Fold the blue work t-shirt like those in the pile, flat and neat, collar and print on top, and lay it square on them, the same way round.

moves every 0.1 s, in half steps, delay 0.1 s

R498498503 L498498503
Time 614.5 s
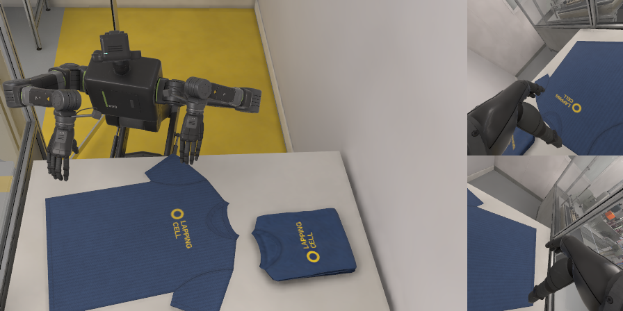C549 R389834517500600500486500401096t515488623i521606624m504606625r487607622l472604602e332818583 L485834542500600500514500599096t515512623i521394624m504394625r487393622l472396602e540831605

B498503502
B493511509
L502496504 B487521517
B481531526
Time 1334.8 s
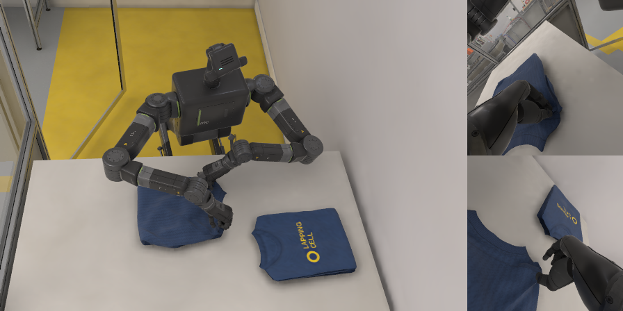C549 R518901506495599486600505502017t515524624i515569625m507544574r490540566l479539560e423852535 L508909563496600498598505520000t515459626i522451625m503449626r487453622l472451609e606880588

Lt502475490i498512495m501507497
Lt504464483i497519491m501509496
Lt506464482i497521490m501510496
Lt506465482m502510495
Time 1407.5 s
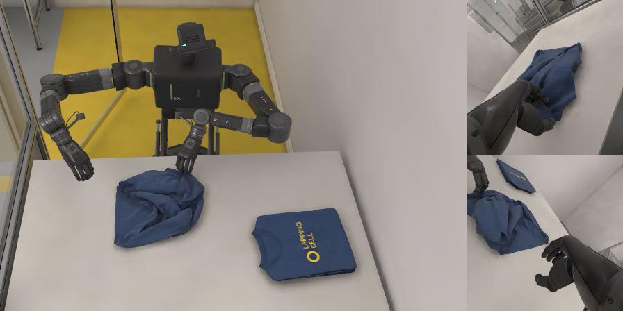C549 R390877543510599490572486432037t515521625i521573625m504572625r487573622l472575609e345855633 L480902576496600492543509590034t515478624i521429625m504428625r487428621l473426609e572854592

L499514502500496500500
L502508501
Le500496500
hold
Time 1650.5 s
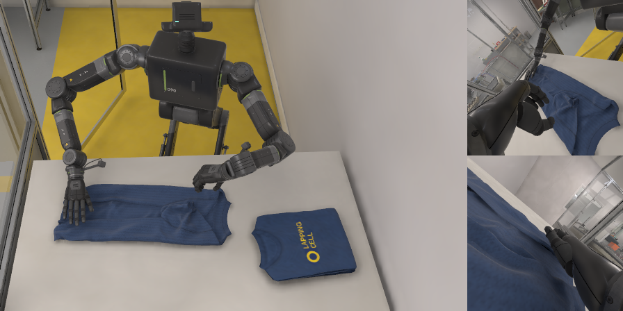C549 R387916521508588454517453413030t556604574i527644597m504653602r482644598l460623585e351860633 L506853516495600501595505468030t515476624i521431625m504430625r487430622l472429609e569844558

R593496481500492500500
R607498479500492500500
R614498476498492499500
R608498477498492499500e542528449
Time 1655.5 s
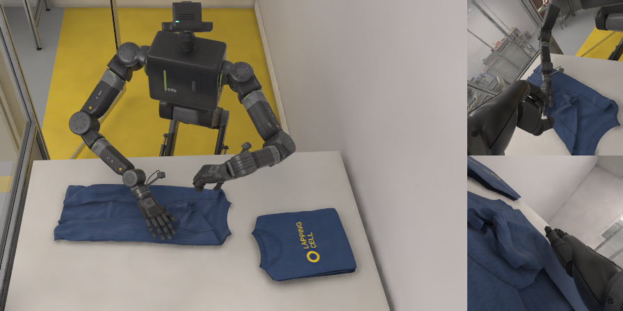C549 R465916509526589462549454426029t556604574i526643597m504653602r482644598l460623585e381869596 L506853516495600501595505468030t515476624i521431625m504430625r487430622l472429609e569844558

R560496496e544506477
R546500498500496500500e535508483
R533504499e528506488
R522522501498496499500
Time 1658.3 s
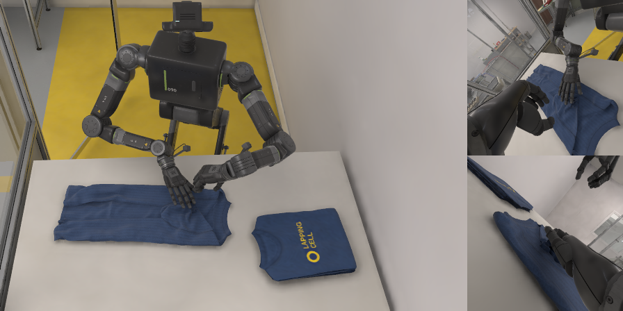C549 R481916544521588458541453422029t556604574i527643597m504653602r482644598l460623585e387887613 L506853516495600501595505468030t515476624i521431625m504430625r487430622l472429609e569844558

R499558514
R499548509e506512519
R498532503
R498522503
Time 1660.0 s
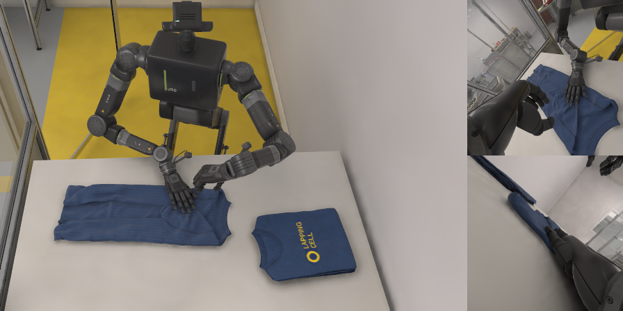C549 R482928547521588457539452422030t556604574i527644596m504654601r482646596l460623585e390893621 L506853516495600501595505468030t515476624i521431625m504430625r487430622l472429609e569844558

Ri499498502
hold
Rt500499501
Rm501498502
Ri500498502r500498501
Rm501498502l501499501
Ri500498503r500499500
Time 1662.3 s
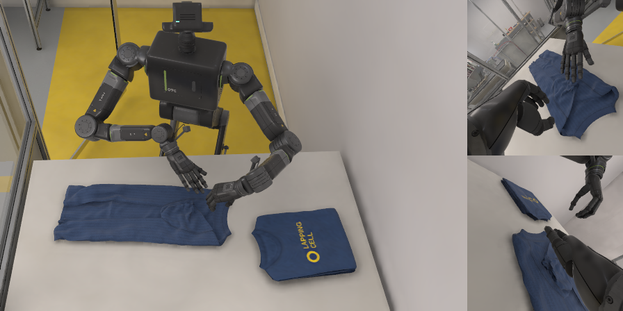C549 R488895554517597481566475429028t556604574i527644597m504650607r482645598l460623585e386871593 L518868507494600501599506487030t515476624i521431625m504430625r487430622l472429609e576849564

R523458534510482507500t501500500 L514516491498492499500
R516468526506488505500t497501500 L509510494498494499500
R512478518505492504500t495502500 L505506496
Rt497501500
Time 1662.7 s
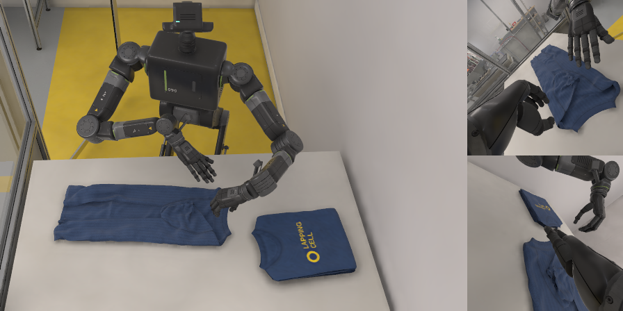C549 R493887561513598489576483437028t556604574i527644597m504650606r482645598l460623585e391864586 L522872505495600501600505493030t515476624i521431625m504430625r487430622l472429609e578850565

R502494504t501500500
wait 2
Rt501500500
hold
Rt501500500 L498498503
R497500500t497501500 L495496504
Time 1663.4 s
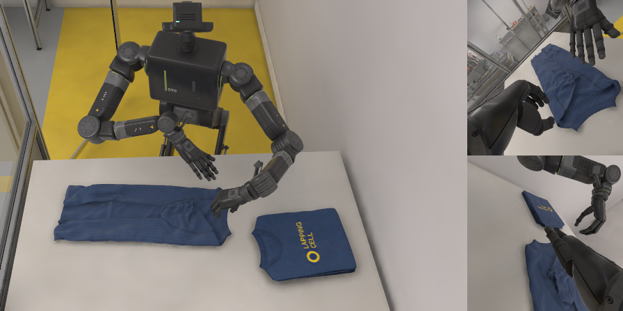C549 R493886562513599491577484438028t556604574i527644597m504650606r482645598l460623585e392863585 L522872505495600501600505493030t515476624i521431625m504430625r487430622l472429609e578850565

hold
Rt501500500
R498498503t502499500
hold
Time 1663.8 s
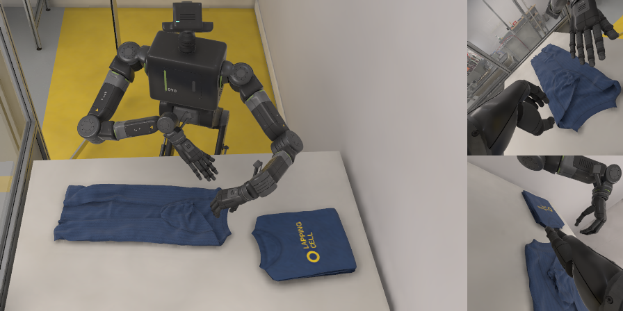C549 R493886562513599491577484438028t556604574i527644597m504650606r482645598l460623585e392863585 L522872505495600501600505493030t515476624i521431625m504430625r487430622l472429609e578850565

Rt498501500m500504495
Rt504497502i499497503m500503496
Rt521475515i498487513m500496503r501496504l501499501
Rt519445534i496474521m500476515r502488511l503496505
Rt491420545i496472520m500463517r504475519l507490511
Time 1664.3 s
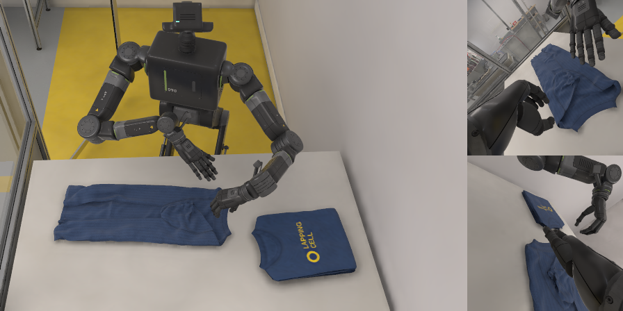C549 R493886562513599491577484438031t564598579i526639602m504649608r483644599l460623585e392863585 L522872505495600501600505493030t515476624i521431625m504430625r487430622l472429609e578850565

Rt445411534i497476514m500465511r504471518l510482516
Rt446441517r502483509l508488510
Rt462466500m500493501r501487505l504495504
Rt486486497l502497502
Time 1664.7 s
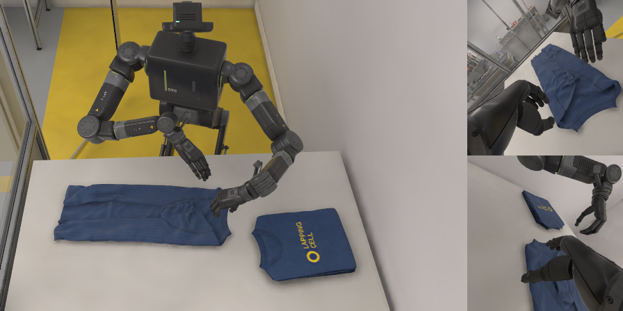C549 R493886562513599491577484438092t530501626i522608623m504609625r487614619l470607600e392863585 L522872505495600501600505493030t515476624i521431625m504430625r487430622l472429609e578850565

Rt493493498
B499506502
B496519506
B493532511
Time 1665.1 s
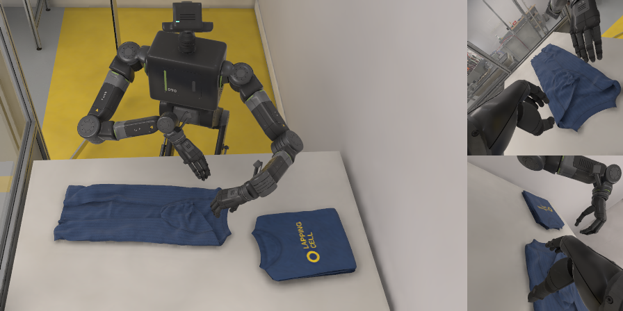C549 R494886562513599491577484438096t515488623i522606624m504607625r487608622l472604602e393863585 L522872505495600501600505493030t515476624i521431625m504430625r487430622l472429609e579850565

B491541514
B491543515
B491539513
B494528509
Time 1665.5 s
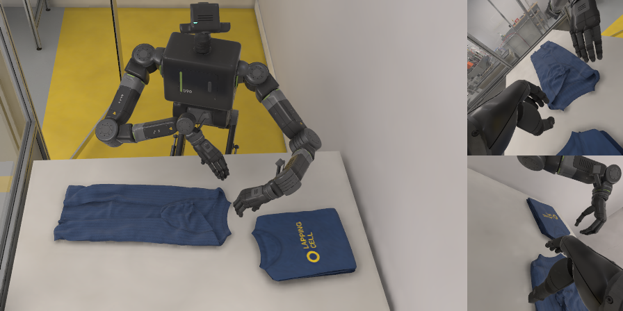C549 R515886563513599491580484441096t515488623i522606624m504607625r487607622l472604602e412863582 L546872507494600500600506497030t515476624i521431625m504430625r487430622l472429609e599850570

B497515505
hold
hold
L499498502
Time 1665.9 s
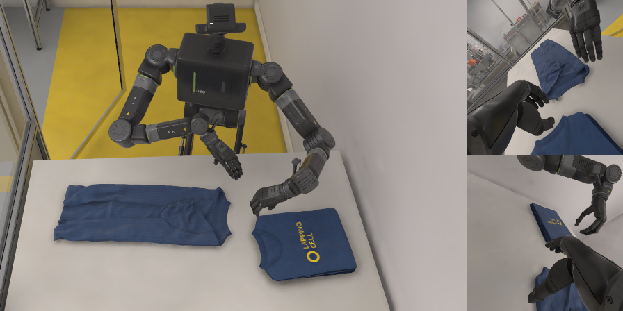C549 R524886564513599491580484443096t515488623i522606624m504607625r487607622l472604602e420863581 L556872509494600500600506499030t515476624i521431625m504430625r487430622l472429609e608850572

hold
hold
hold
hold
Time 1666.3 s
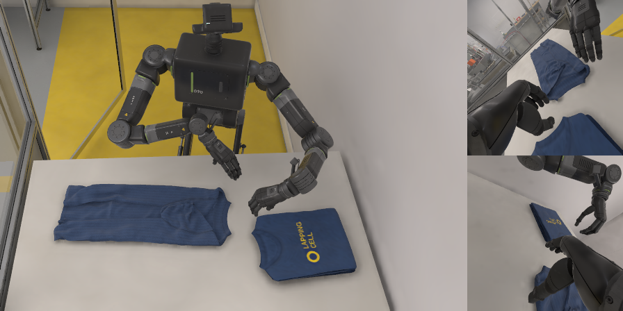C549 R524886564513599491581484443096t515488623i522606624m504607625r487607622l472604602e421863581 L556872509495600500600505499030t515476624i521431625m504430625r487430622l472429609e608850572

hold
hold
R500498503 L500498503
Rt500505501i499495501m500499500r500498500
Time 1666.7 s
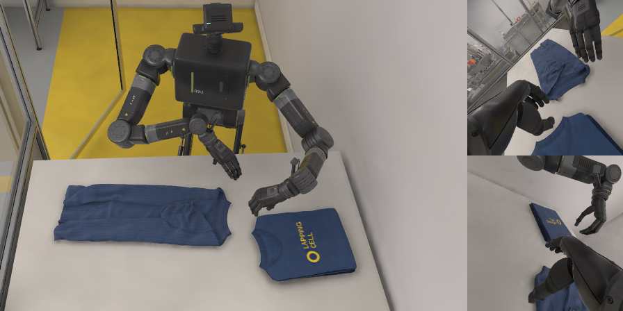C549 R523886564513599491580484443096t515488623i522606624m504607625r487607622l472604602e421863581 L555872509495600500600505499030t515476624i521431625m504430625r487430622l472429609e608850572

R499500502500498500500t500511501i499490501m500493500r500493500l500496503 L494498501
R497502498500494500500t500516501i500486501m500488500r500488500l500492504 L487500498
R495504496500490503500t500513500i500488500m500488500r500489500 L475502494500502500500
R495506494499486504500t500512500i500488500m500488500r500489500l500492503 L467504491500504500500
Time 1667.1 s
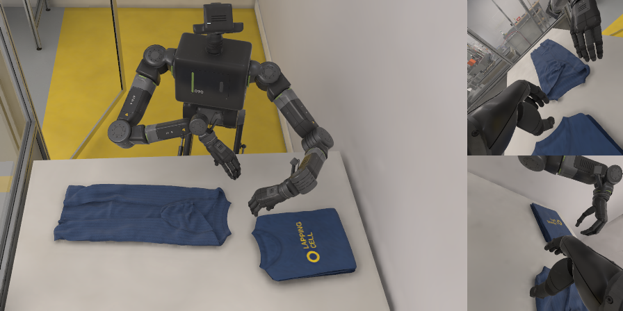C549 R524886564513599492581484444084t515499624i521595625m504600625r487600622l472599605e420863581 L555872508495600500600505499030t515476624i521431625m504430625r487430622l472429609e607850572

R496510492499482504500t500513500i500488500m500488500r500489500l500491502 L458508487500506500500
R495512486499478504500t500514500i500488500m500488500r500489500l500488501 L452514485498506499500
R495514486501474506500t500512500i500488500m500488500r500489500l499491500 L446518483498508499500
R493516485501472506500t500509500i500490500m500488500r500488500 L446520483500508500500
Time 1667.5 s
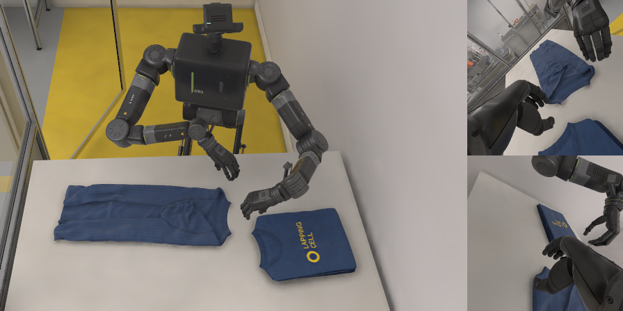C549 R523889562511599493588487454051t515515624i521579625m504584625r487585622l473584611e419860580 L547875506495600501600505496030t515476624i521431625m504430625r487430622l472429609e601851568

R495516486501472506500t500501500i500495500m500489500r500488500l500493499 L447524484500508500500
R495516486501472506500t500502500i500497500m500495500r500494500l500498499 L449526485500506500500
R495514486501472506500t500500499m500500499r500496500l500496500 L451528486498506499500
R494516488501472506500t501508498i500495499m500499499l500497500 L454530489498508499500
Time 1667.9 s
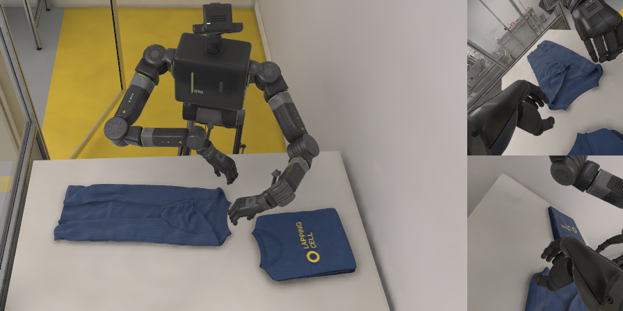C549 R522892558508600496596492472034t515522624i521570625m504571625r487571622l473575609e418857578 L537880502495600501599505490030t515476624i521431625m504430625r487430622l472429609e592852563

R494516488501472506500t500502500i500499500m500498500l500497500 L455532490498508499500
R495516486503472507500t500503500i500498499m500499500 L458532489499508502500
R493516485503472507500t500496501i500502500 L461534492499508502500
R495516486501472506500t500498500m500499500 L464538491500508500500
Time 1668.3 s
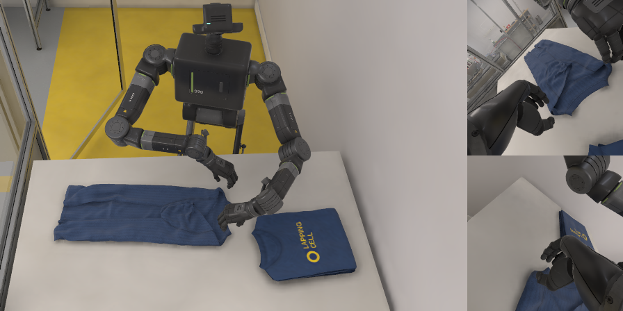C549 R521896555504600498600496491028t515526624i521567625m504570625r487570622l472572609e420854577 L528886499495600501599505485030t515476624i521431625m504430625r487430622l472429609e584853560

R495516486501472506500t500499501i500502501 L466540493498508499500
R495516486500474507500 L469542495498508499500
R495512489501476506500 L475540497500506500500
R496510492499480504500 L481536499500504500500
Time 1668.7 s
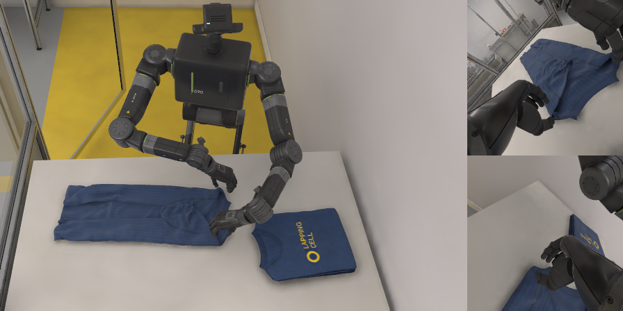C549 R520900552500600499599501511030t515524625i521569626m504569625r487570622l472572609e424854575 L521895497495600501598505479030t515476624i521431625m504430625r487430622l472429609e576855558

R496508495500486503500 L486528499500504500500
R497506498500490503500 L490520500
R497502498499494502500 L494510501498502499500
hold
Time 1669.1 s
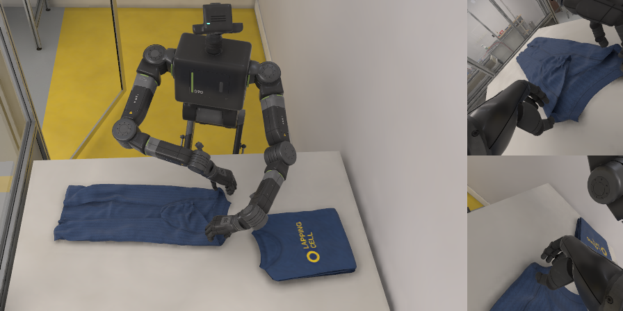C549 R519902551497600500598503522029t515525625i521569626m504569625r487570622l472572609e427854574 L519901497495600502597505477030t515476624i521431625m504430625r487430622l472429609e571855558

hold
R499498502500500500500
hold
R499500502 L499498502
R500504503 L499502502
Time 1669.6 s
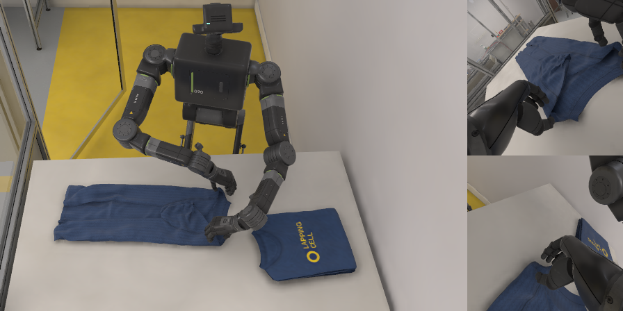C549 R519902550497600499597503523029t515525625i521569626m504569625r487570622l472572609e427854574 L518902497496600501597505476030t515476624i521431625m504430625r487430622l472429609e571856558

R500510503 L499508502
R500514503 L498514503499500502500
R500518503 L498518503
R502520501 L500520503
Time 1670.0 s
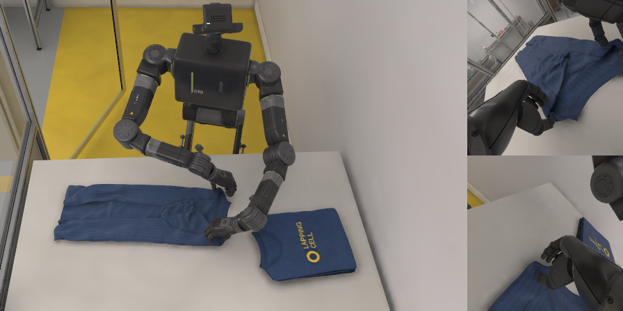C549 R519904550497600499597503523029t515525625i521569626m504569625r487570622l472572609e428855574 L518904497495600501597505476030t515476624i521431625m504430625r487430622l472429609e571856558

R502520501 L500518503
R500516503e503502500 L499514502
R499512502 L499510502
R499504502500500500500
